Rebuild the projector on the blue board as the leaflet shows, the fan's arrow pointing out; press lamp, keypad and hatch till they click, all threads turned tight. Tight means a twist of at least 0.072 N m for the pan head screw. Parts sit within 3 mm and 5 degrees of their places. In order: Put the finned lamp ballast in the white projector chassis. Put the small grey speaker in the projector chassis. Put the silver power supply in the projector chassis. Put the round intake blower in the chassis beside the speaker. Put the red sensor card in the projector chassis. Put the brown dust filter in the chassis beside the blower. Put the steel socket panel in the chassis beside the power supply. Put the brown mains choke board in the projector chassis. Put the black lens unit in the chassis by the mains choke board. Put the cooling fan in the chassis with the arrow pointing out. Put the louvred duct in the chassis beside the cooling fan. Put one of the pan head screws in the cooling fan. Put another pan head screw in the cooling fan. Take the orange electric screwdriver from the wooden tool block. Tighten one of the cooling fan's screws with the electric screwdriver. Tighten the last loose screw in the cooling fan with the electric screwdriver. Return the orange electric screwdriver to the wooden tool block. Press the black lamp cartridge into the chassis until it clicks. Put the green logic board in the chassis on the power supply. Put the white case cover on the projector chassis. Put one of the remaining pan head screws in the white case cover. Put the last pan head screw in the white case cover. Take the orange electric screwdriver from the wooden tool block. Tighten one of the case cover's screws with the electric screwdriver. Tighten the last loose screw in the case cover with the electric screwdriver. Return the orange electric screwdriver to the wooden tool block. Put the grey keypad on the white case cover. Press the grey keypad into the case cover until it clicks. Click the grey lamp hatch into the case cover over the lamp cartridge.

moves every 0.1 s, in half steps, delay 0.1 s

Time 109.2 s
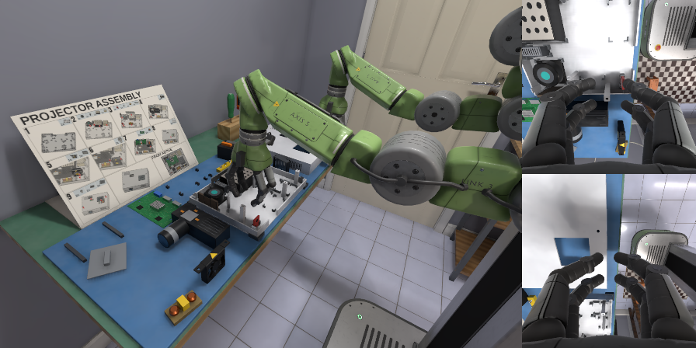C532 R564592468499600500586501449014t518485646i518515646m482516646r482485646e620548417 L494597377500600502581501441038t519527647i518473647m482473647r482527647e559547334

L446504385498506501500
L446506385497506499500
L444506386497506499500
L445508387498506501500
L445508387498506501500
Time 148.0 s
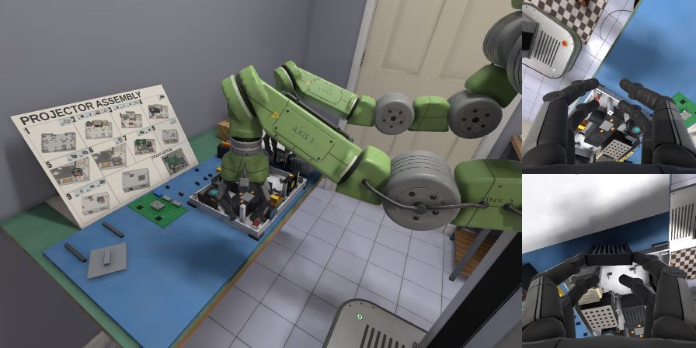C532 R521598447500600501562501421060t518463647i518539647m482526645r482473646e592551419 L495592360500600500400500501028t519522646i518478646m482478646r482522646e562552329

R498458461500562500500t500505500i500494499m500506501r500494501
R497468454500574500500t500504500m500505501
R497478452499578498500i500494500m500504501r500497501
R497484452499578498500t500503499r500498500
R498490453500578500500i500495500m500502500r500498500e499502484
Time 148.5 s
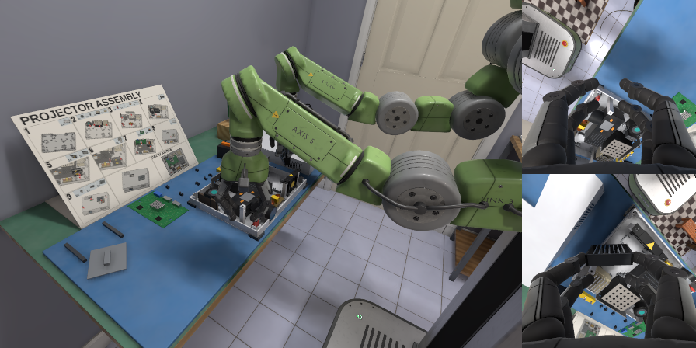C532 R520591437500600501504501400061t518463647i518539647m482532646r482468647e591551415 L495592360500600500400500501028t519522646i518478646m482478646r482522646e562552329

R498496453500578500500t500503500e502498484
R498506456498572501500t500505500i500493499m500499500r500501500e502504484
R498518463498560501500t500508499i500489498m500494499r500505499
R500534474500542500500i500488498r500506499
R500548486500522500500t500507499i500490499m500497499r500503499
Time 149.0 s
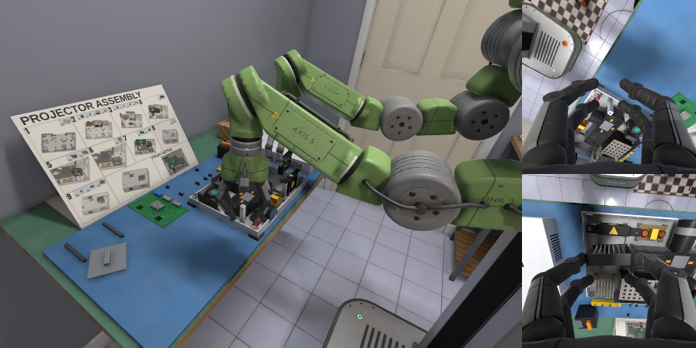C532 R520595427500600501448501415060t518463647i518538647m482529646r482471646e592554411 L495592360500600500400500501028t519522646i518478646m482478646r482522646e562552329

R501550494t500506499i500492499m500501500r500499500
R501538497t500505499i500493499m500503500r500497500
R501520497t500504500i500494500m500504501r500496501
R501506497i500495500
hold
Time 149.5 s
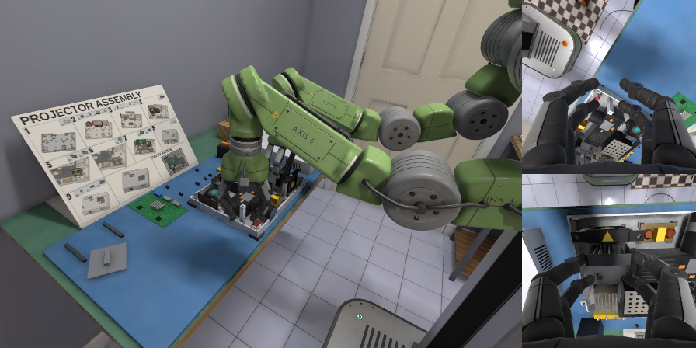C532 R520603427500600500445500416060t518463647i518539647m482531646r482468646e593559411 L495592360500600500400500501028t519522646i518478646m482478646r482522646e562552329

Rt500503499m500502500r500498500
hold
R501500497i500495499
R502502499t500506500i500492499m500497500r500503500
R502506499t500509499i500487498m500492499r500508499
R502512499t500510499i500486498m500491499r500509499
R500516500500498500500t500508499i500488499m500496499r500504499
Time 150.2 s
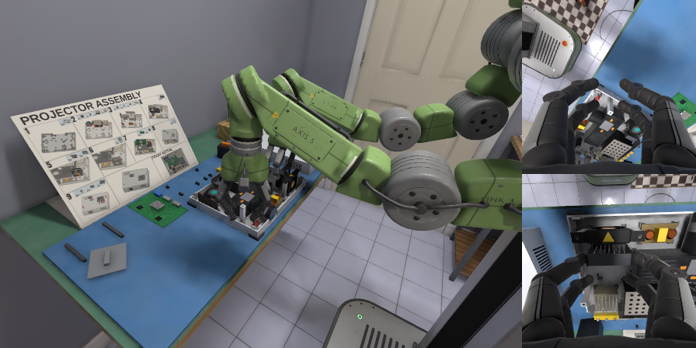C532 R520605427500600500446500416059t518463647i518539647m482527646r482473646e593560411 L495592360500600500400500501028t519522646i518478646m482478646r482522646e562552329

R500518500t500506499i500491499m500501500r500498500
R501514497t500505499i500492499m500504500r500496500
R502510496i500493500m500505501r500495501
R502506499t500504500i500494500m500505501r500496501
Rr500497501
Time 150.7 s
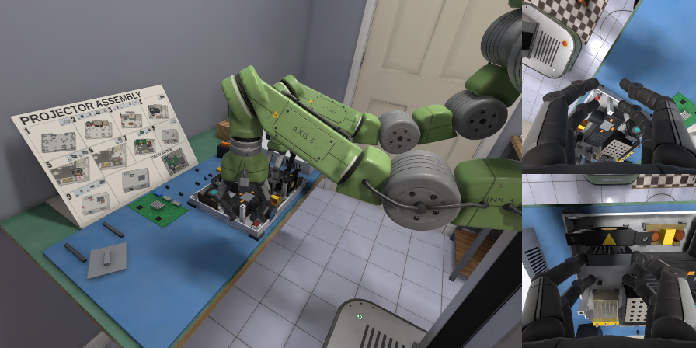C532 R520608427500600500446500416060t518463647i518539647m482530646r482469646e594562411 L495592360500600500400500501028t519522646i518478646m482478646r482522646e562552329

R501500497t500503500i500494499r500497500
Ri500495499m500502500
hold
Rm500501500
Rm500499500r500501500
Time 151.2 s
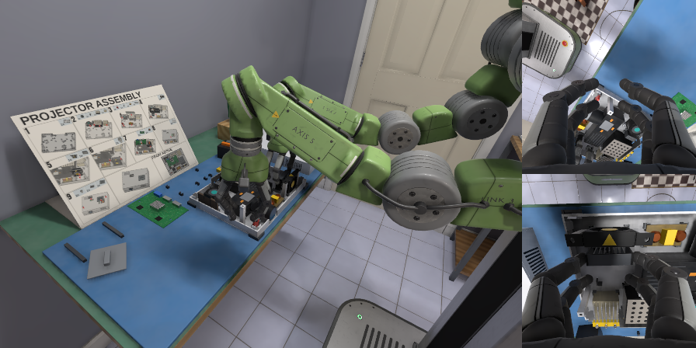C532 R520609427500600500446500416061t518463647i518539647m482533646r482467646e594562411 L495592360500600500400500501028t519522646i518478646m482478646r482522646e562552329

Rt500501500i500498500m500499500
R499498496t500499500i500501500m500501500r500499500
Rt500498500r500498500
Rt500498500i500502500m500503500r500497500
Rt500498500i500503500m500503500r500497500
Rt500495500i500506500m500508500r500492500
Rt500494500i500506500m500510500r500491500
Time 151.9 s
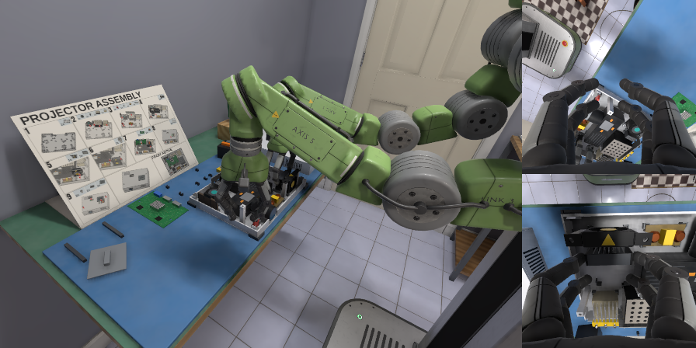C532 R520608427500600500446500416068t518459647i518543647m482536646r482463646e593562411 L495592360500600500400500501028t519522646i518478646m482478646r482522646e562552329

Ri500503500m500509500r500492500
Ri500500499
hold
R501498497i500499500m500504500
R501496497
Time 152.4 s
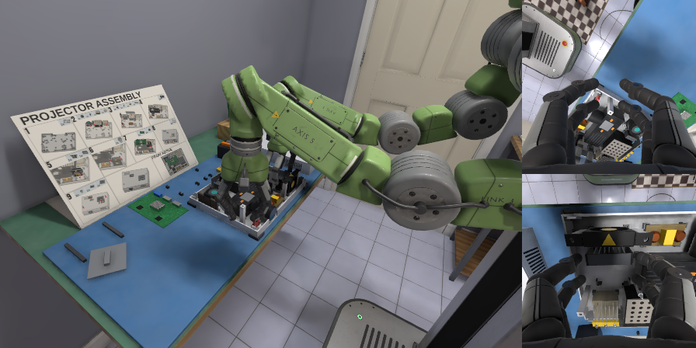C532 R520608427500600500446500416075t518454647i518545646m482543646r482455646e593562411 L495592360500600500400500501028t519522646i518478646m482478646r482522646e562552329

R501496497m500504500
Rt500500499m500504500
Rm500504500
hold
Rm500504500
Rm500505500
R499498496
R499492496
R501484497
